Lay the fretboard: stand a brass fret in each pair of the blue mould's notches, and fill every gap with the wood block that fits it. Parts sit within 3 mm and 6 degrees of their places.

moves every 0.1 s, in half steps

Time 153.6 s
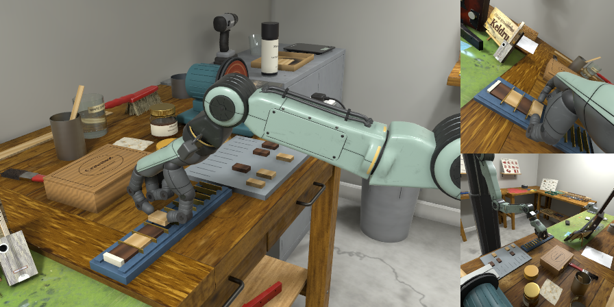C524 R466606418494599491415500552018t523531629i523582630m508554576r487551567e578562383

hold
hold
R500502500496500500500
R498504501493502500500
R499506503
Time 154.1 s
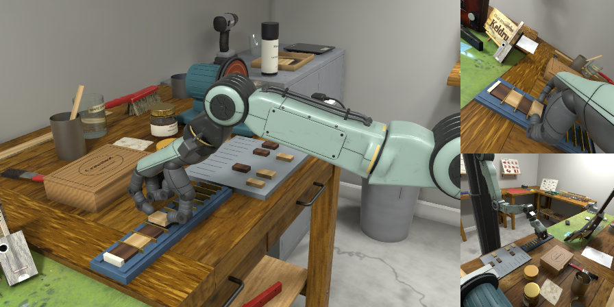C524 R466606418494599489415501552018t523531629i523582630m508554576r487551567e578561383

R501506502
R502504503
R503504505502500499500
R499508503506500487500
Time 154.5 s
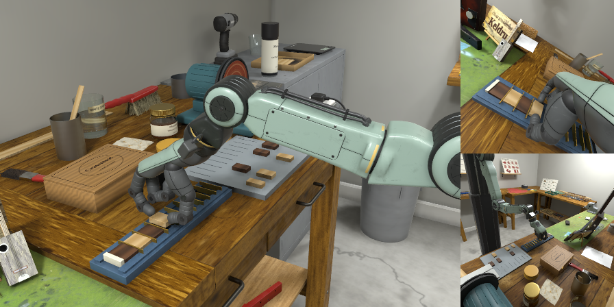C524 R467607419494599488415501553018t523531629i523582630m508554576r487551567e578561383

R495510499510500478500
R493506500509500483500
R496504500
R499504498505498504500
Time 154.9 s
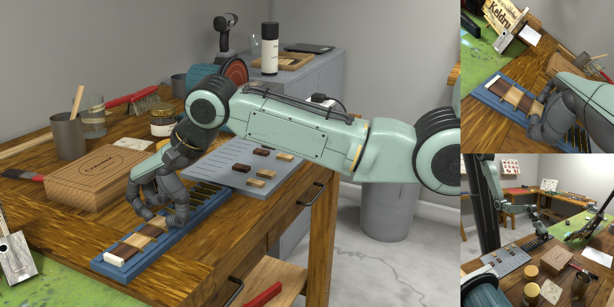C524 R466609419506600494416508553018t523530629i523582630m508554576r487551567e572560384

R503506498507498512500
R503504498505500509500
hold
hold
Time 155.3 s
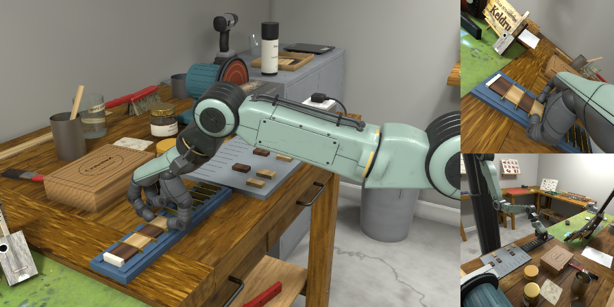C524 R466609419500600497415502553018t523530629i523582630m508554576r487551567e576561382

R500502500t500505499i501496499r500501500
Rt500501500i500500501r500500499
Rt500499500i500501500r500499500
Rr500499500
